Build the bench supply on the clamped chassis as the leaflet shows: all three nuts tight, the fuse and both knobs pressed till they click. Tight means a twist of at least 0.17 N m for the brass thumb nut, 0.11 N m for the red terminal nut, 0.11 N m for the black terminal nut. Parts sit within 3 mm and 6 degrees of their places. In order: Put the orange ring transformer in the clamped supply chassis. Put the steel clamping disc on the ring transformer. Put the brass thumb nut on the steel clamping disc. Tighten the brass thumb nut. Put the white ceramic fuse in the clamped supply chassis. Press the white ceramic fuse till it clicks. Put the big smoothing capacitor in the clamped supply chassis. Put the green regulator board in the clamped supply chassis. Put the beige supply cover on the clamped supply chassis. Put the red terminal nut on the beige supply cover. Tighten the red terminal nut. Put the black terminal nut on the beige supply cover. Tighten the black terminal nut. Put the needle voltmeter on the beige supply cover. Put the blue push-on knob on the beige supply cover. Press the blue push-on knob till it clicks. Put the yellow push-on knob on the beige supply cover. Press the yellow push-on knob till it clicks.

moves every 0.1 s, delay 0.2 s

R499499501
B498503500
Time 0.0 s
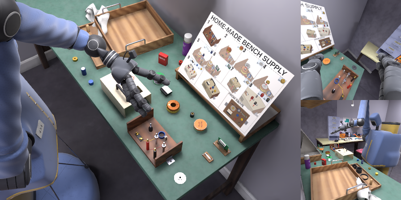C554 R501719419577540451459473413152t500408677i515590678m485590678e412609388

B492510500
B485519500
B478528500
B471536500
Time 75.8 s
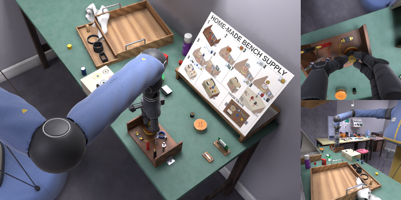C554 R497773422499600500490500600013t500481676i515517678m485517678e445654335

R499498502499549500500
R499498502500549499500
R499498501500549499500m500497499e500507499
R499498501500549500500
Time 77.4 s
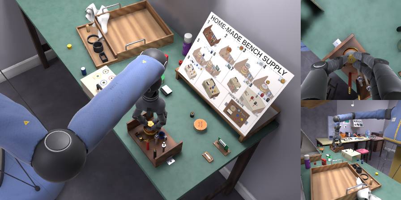C554 R497773423499600500599501487014t500479676i515516677m485516677e445662334

R499495501500494500500t500497500i500504500m500504500
R499494501500488500500i500503500e503482503
R498495500500477500500i500503500m500503500e503477503
R499495500500464499500i500502501e501483502
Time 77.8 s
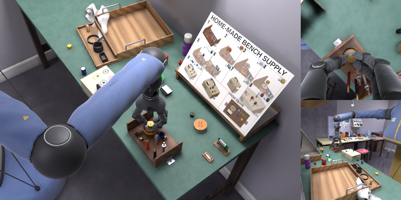C554 R497772423499600500600501495022t500476677i515519677m485520677e446655335

R499498499500454500500t500501500i500502501e501491502
R499500499500451500500m500501501
R500498500500451500500i500501500e501491502
R499499500500451500500
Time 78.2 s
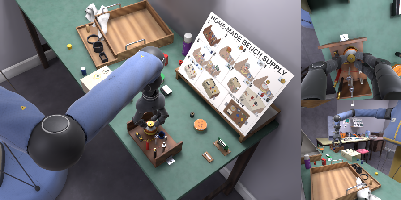C554 R497771423499600500585501553023t500476677i515522678m485522678e446649336

R500497501500451500500
R500498500500451500500e502491504
R500498500500451500500
R500498500500452500500
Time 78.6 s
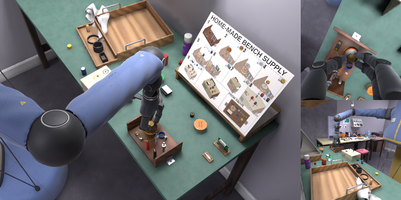C554 R497771423499600500537500593023t500476677i515522678m485522678e446647337

R499499500500451500500e501493503
R500498500500451499500
R500498502500453499500
R500499502500454500500
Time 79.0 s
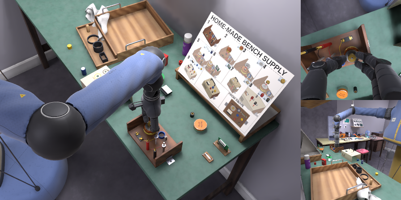C554 R498771422499600500467500594023t500476677i515522678m485522678e447642338

R500498502500454500500
R499498502500451500500
R499498502500449500500
R499499502500449499500e502489507
